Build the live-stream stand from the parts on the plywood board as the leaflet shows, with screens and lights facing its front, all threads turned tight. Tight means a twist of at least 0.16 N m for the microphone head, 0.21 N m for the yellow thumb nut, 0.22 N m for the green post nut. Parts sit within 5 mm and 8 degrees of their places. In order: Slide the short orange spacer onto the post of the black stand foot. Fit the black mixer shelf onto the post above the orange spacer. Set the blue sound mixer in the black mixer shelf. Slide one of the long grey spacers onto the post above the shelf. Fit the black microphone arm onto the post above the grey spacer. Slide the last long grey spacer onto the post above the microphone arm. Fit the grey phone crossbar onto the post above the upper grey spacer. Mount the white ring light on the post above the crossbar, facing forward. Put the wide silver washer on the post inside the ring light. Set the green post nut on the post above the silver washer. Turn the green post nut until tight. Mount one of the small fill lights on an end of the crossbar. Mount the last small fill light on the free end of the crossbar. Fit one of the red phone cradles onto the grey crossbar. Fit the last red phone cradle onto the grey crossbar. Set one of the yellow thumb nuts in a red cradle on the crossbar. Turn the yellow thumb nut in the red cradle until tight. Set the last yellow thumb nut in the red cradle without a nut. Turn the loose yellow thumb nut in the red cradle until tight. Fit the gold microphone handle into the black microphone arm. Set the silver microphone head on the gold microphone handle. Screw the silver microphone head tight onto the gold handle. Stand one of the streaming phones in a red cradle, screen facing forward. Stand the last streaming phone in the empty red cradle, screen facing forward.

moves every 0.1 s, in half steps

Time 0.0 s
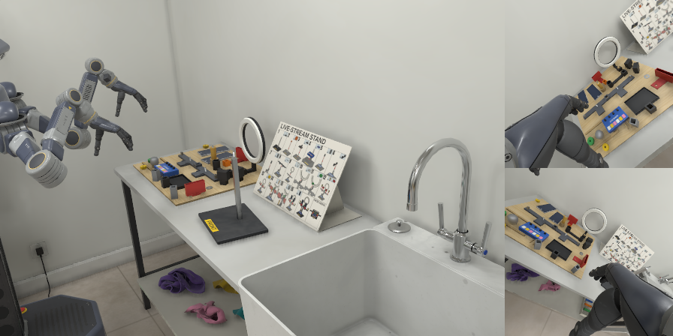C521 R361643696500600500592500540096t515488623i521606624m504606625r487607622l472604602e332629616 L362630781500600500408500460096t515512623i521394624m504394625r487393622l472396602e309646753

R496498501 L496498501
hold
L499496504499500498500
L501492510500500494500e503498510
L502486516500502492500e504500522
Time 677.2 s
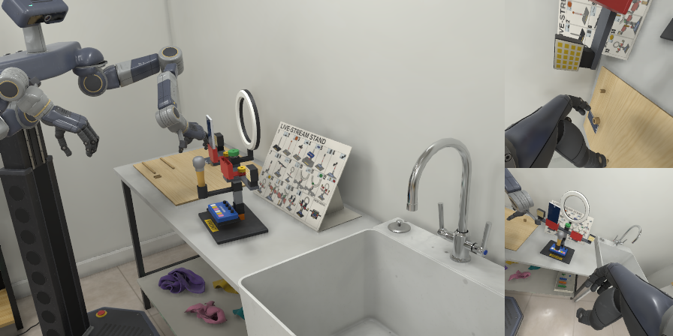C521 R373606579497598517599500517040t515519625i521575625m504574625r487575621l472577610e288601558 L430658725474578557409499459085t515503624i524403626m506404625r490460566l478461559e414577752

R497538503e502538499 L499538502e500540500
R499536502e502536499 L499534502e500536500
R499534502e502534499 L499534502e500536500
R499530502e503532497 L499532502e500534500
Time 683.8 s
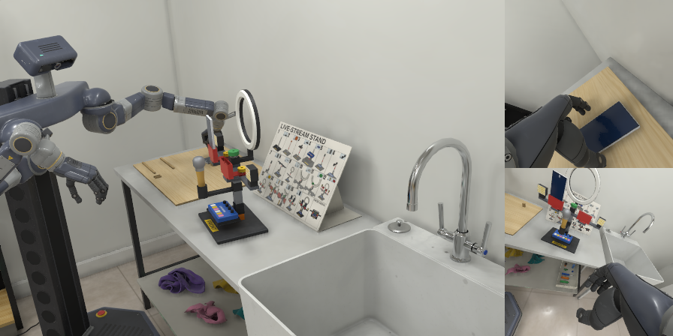C521 R373639579497598517599500517040t515519625i521575625m504574625r487575621l472577610e289636557 L442692821500600500555500416085t515503624i524403626m506404625r490460566l478461559e382620792

L500502500
L499510502500498500500
L500518506
L502526508
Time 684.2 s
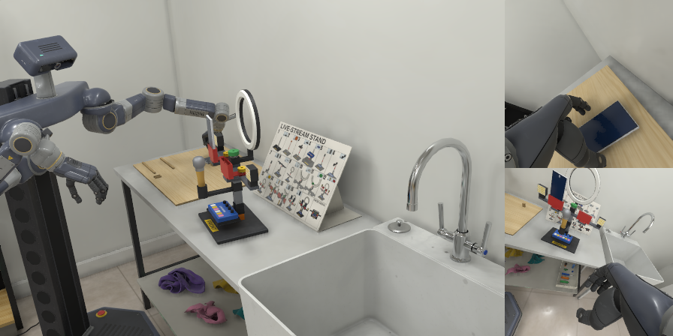C521 R373639579497598517599500517040t515519625i521575625m504574625r487575621l472577610e289636557 L443695822500600500556500417085t515503624i524403626m506404625r490460566l478461559e383622792

L502528508
L502524506500498500500
L499520502e509508493
L498516501
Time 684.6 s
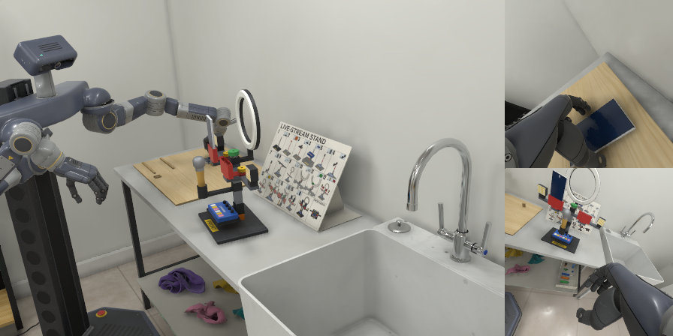C521 R373639579497598517599500517040t515519625i521575625m504574625r487575621l472577610e289636557 L443701823500600500556500417085t515503624i524403626m506404625r490460566l478461559e385625790

L498512501
L498506501
hold
Lm500499500
Lt500496500i500502500m500503500
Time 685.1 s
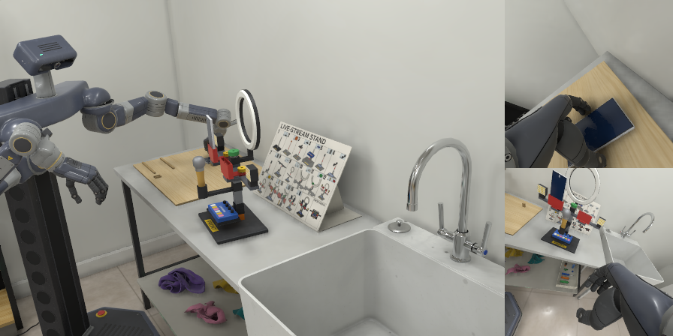C521 R373639579497598517599500517040t515519625i521575625m504574625r487575621l472577610e289636557 L443701823500600500556501417084t515503624i524403626m506404625r490460566l478461559e385626790

Lt500493500i500505500m500505500
Lm500506501
Lt500494501i500504500
R498500501 Lt500494501i500505500m500506501
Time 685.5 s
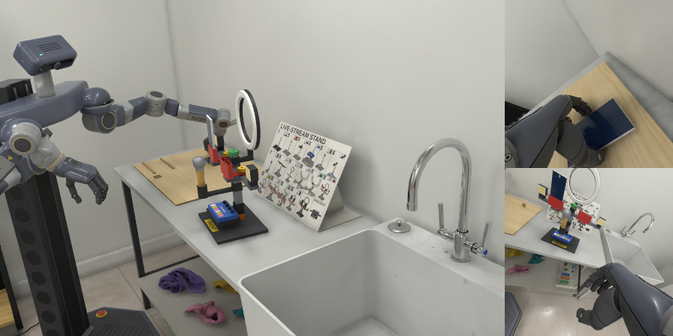C521 R373639579497598517599500517040t515519625i521575625m504574625r487575621l472577610e289636557 L443701824500600501556501417074t515496624i524408626m506406625r490460566l478461559e385626790

Lt500499500
Lt500501500i500504500
Li499500500m500505500
Li500499500
Li500499500m500505500
Lt500501500m500505500
Lm500505500
Lm500505500
Lm500501500
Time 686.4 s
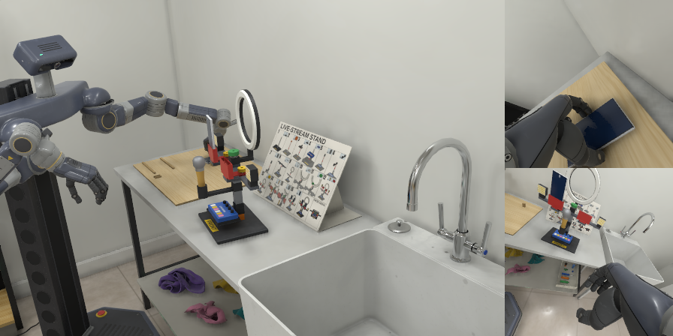C521 R373639579497598517599500517040t515519625i521575625m504574625r487575621l472577610e289636557 L443701824500600500556501417071t515497625i524411625m506411625r490460566l478461559e385626790

Lt500496500i500502500m500502500
Lt501491500i500504500m500504500r500499498l501499498
Lt501490500i500505500m500505500r500500497
Lt501490500i500505500m500507500l501499497
Li500506500r500500497
Lt500490500m500508500r500500497l500500498
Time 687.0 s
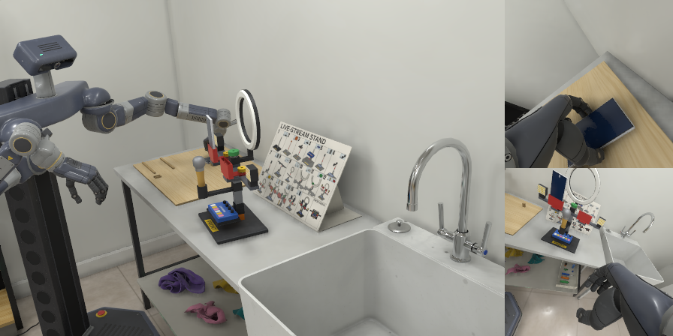C521 R373639579497598517599500517040t515519625i521575625m504574625r487575621l472577610e289636557 L443701824500600500556500417067t515494624i524412625m506412625r490460562l479460556e385626790

Ll500500498
Li499506500r500500497l500500498
L499492498
L499480498r500499497l500499498
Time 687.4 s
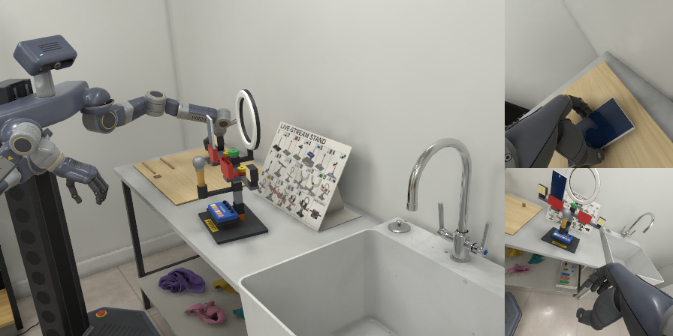C521 R373639579497598517599500517040t515519625i521575625m504574625r487575621l472577610e289636557 L443701823500600500556500417067t515495625i524413625m506413625r490460559l479460554e385625790

L498462501500500500500
L498450499
L498436499i500505500m500506499r499499499l500499498
L496426501e492456502
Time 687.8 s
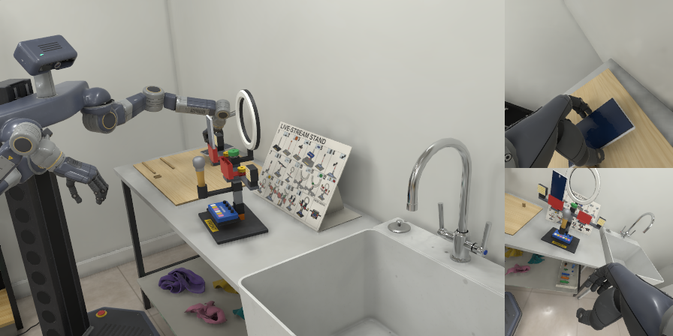C521 R373639579497598517599500517040t515519625i521575625m504574625r487575621l472577610e288636557 L443689823500600500556500417067t515495625i524413625m506413625r490459557l478459552e383620791

L498434501
L498452499r500499499
L498474499
L498490501
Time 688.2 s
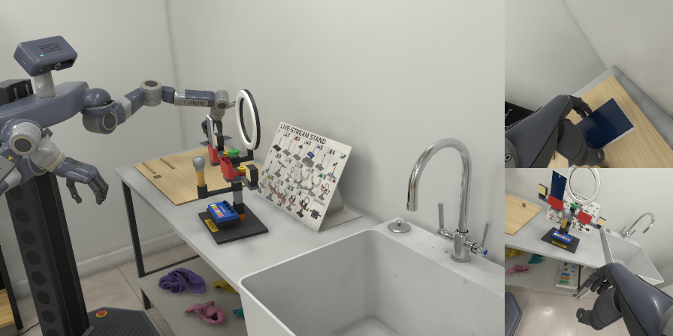C521 R373639579497598517599500517040t515519625i521575625m504574625r487575621l472577610e289636557 L443681823500600500556500417067t515495625i524413625m506413625r490458556l478458551e382614791

hold
hold
hold
R498496499e500494500 L498492499e504494499
R498488499e500486500 L498484499e504486499
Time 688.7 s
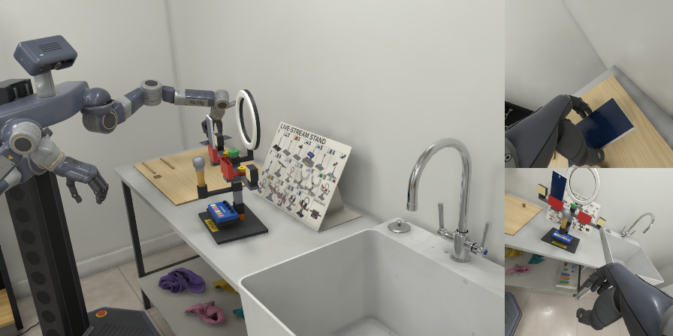C521 R373639579497598517599500517040t515519625i521575625m504574625r487575621l472577610e289636557 L443680823499600500556500417067t515495625i524413625m506413625r490458556l478458551e382614791

R496478499e500476500 L498476501e504476499
R496468499e500468500 L498466501e504468499
R498458499e502460499 L498456499e502462499
R498452501e503454497 L498450499e502456499
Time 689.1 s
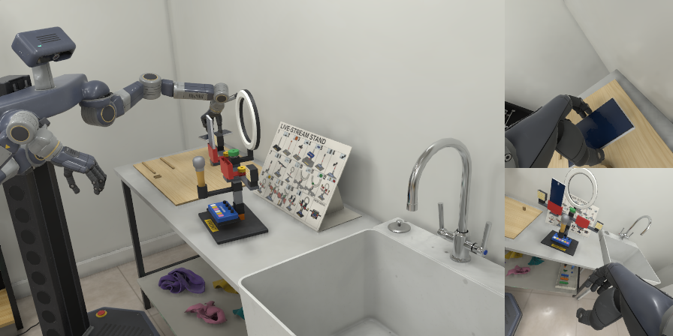C521 R373631579497598517599500517040t515519625i521575625m504574625r487575621l472577610e288629557 L443672823499600500556500417067t515495625i524413625m506413625r490458556l478458551e382607791

R498450501e505454496 L498450499e502458499
R498452499e503456497 L498450499e502458499
R498460499e502460499 L498458499e502460499
R498462499e500462500 L496460501e502462499
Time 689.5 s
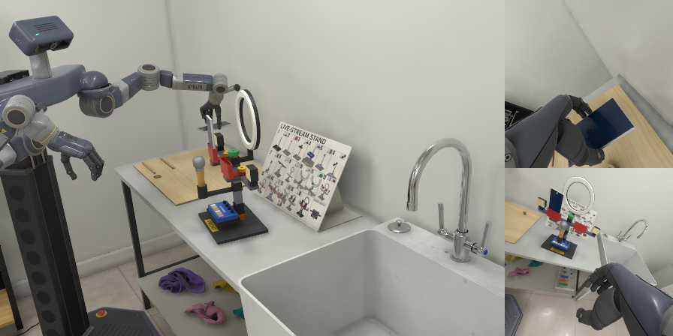C521 R373621579497598517599500517040t515519625i521575625m504574625r487575621l472577610e289619557 L443662823499600500556500417067t515495625i524413625m506413625r490458556l478458551e382597791

R498464499e500464500 L498460501e502464499
R496462499e500462500 L498458501e502462499
R496462501e500462500 L498460499e504460499
R498460501e502460499 L498458499e502460499
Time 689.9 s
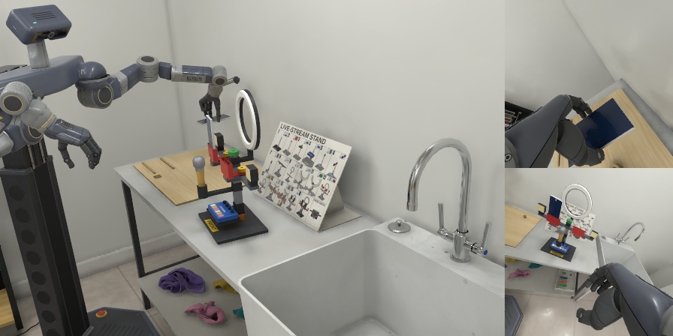C521 R373612579497599517599500517040t515519625i521575625m504574625r487575621l472577610e289611557 L443654824499600500556500417067t515495625i524413625m506413625r490458556l478458551e382589791

R498458499e502458499 L498454499e502458499
R498456499e502456499 L496454499e502458499
R498460499e500458500 L496458499e502460499
R498460499e502460499 L498458499e504460499
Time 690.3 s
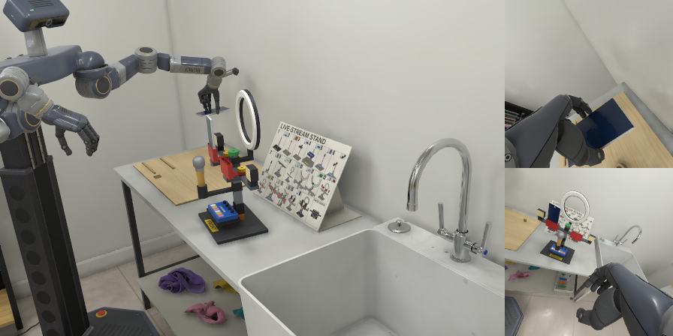C521 R373603579497598517599500517040t515519625i521575625m504574625r487575621l472577610e289601557 L443644823499600500556500417067t515495625i524413625m506413625r490458556l478458551e382579791

R496460499e502460499 L498458499e504458499
R496460499e502460499 L498458501e504460499
R498460499e502460499 L498456501e504462499
R498458499e502460499 L498456499e504462499
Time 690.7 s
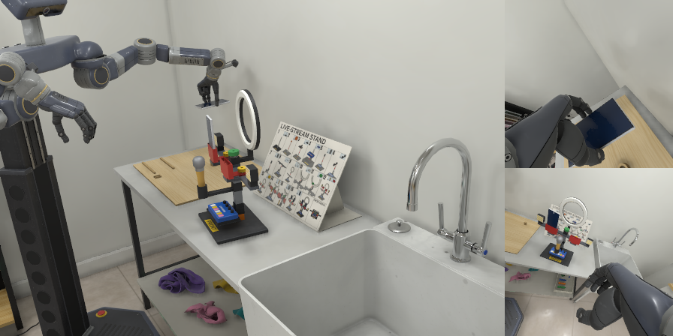C521 R373594579497598517599500517040t515519625i521575625m504574625r487575621l472577610e289592557 L443635824499600500556500417067t515495625i524413625m506413625r490458556l478458551e382570791

R498460501e502458499 L498458499e502460499
R496458501e500458500 L498456499e502458499
R496460499e500460500 L496458499e504458499
R498468499e500466500 L496466499e504464499
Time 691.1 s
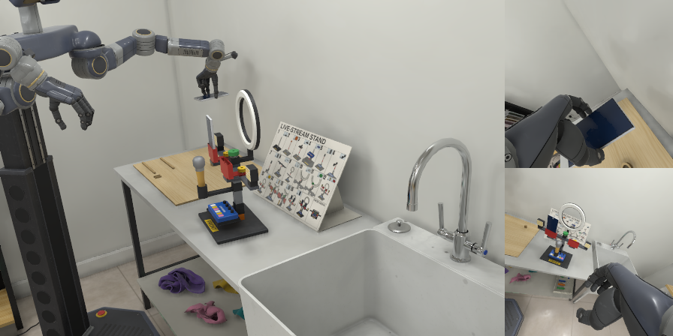C521 R373585579497598517599500517040t515519625i521575625m504574625r487575621l472577610e289583557 L443627824499600500556500417067t515495625i524413625m506413625r490458556l478458551e382561791

R498478499e499474502 L498474499e504474499
R498488499 L498484499e502484499
hold
hold
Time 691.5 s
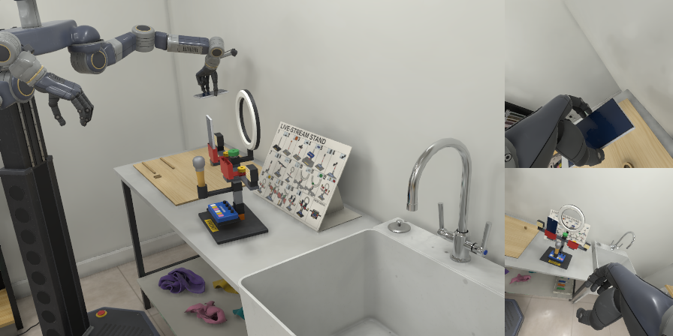C521 R373583579497598517599500517040t515519625i521575625m504574625r487575621l472577610e288580557 L443625823499600500556500417067t515495625i524413625m506413625r490458556l478458551e382557791

hold
R496498499
hold
L497498490501502502500
L497498474499506502500
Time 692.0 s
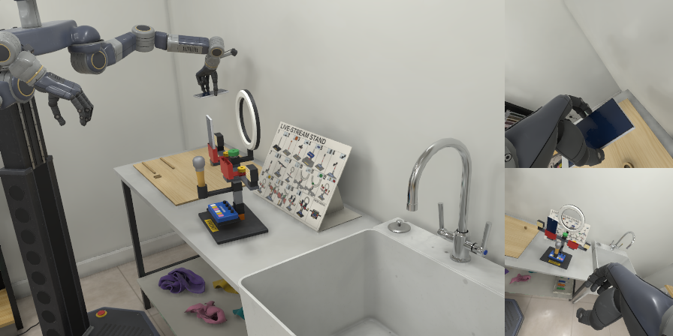C521 R373583579497598517599500517040t515519625i521575625m504574625r487575621l472577610e288580557 L443625823499600500556501417067t515495625i524413625m506413625r490458556l478458551e382557791

L496496447497514505500
L491492424496522509500
L488490406493530512500e499482498
L490488395492536515500e508476492
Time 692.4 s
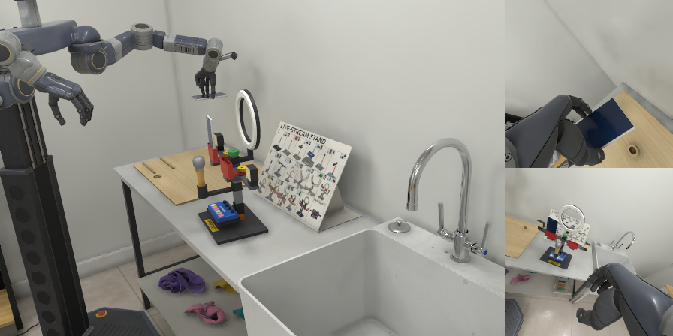C521 R373583579497598517599500517040t515519625i521575625m504574625r487575621l472577610e288580557 L442624807492600498542501409067t515495625i524413625m506413625r490458556l478458551e381555791

L489488393495538518500
L490488397495540518500
L492490403495542518500e527480478
L491490407497540519500e532486474
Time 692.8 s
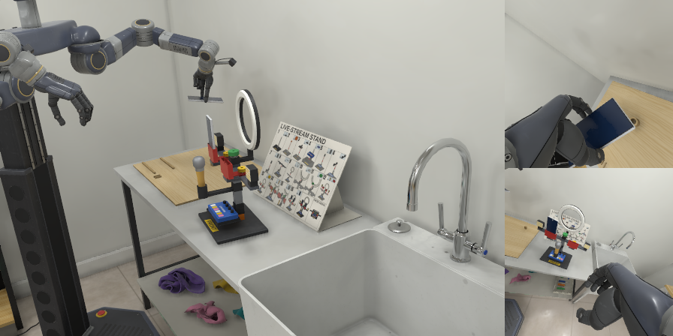C521 R373583579497598517599500517040t515519625i521575625m504574625r487575621l472577610e288580557 L440622784478598499512501401067t515495625i524413625m506413625r490458556l478458551e385551788

L492490411499540519500e535504476
L493492413499542519500e535510476
L492492417501540520500e539504468
L492494419503540520500e540508466
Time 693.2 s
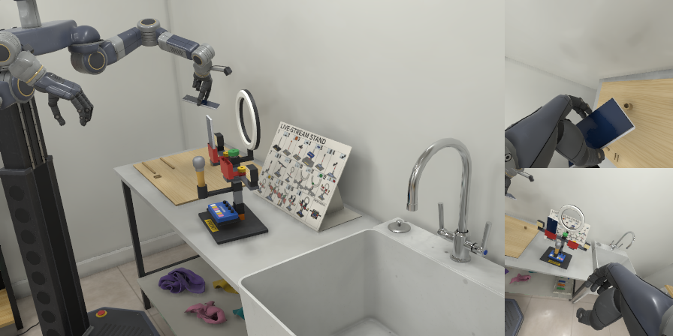C521 R373583579497598517599500517040t515519625i521575625m504574625r487575621l472577610e288580557 L438620765465593508480501402067t515495625i524413625m506413625r490458556l478458551e393551783

L492492419505540517500
L493492421507540517500
L491494424509540516500
L491494424509540516500e542482441
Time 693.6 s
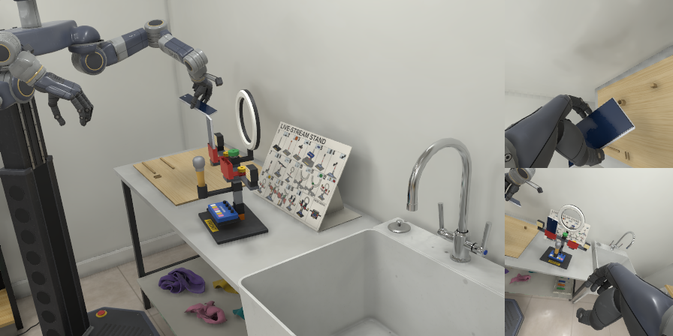C521 R373583579497598517599500517040t515519625i521575625m504574625r487575621l472577610e288580557 L436619748458587526451502413067t515495625i524413625m506413625r490458556l478458551e402552773

L489494424509542516500e539468431
L489494424511540516500e536460421
L489494424512540513500e532456412
L490492426513540511500t499489500r500499499e525460410
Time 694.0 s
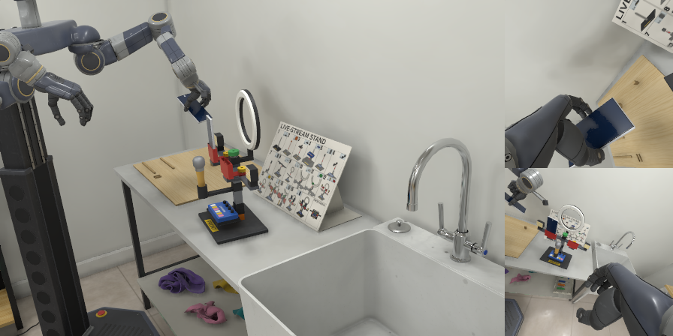C521 R373583579497598517599500517040t515519625i521575625m504574625r487575621l472577610e288580557 L435618732459579546426501433067t515495625i524413625m506413625r490458556l478458551e410544756

L489494428513540511500e522480415
L489494428515540510500e518484414
L489494428517542508500e512484409
L487496429517542508500e508494417
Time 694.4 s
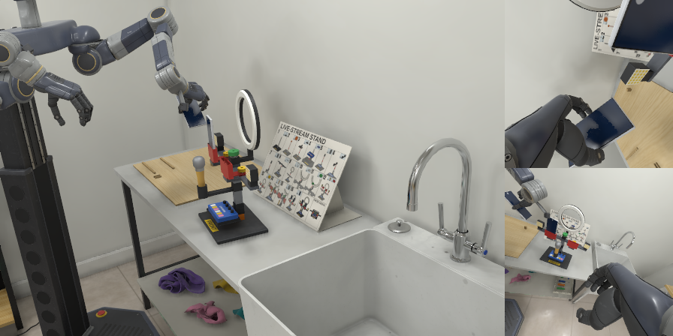C521 R373583579497598517599500517040t515519625i521575625m504574625r487575621l472577610e288580557 L433616716472569567409502459067t515495625i524413625m506413625r490457556l478458551e413539737

L487494429516540506500e506504424
L487494429516540506500e504508424
L487496429518540503500e500508423
L485496431519540501500e496510424
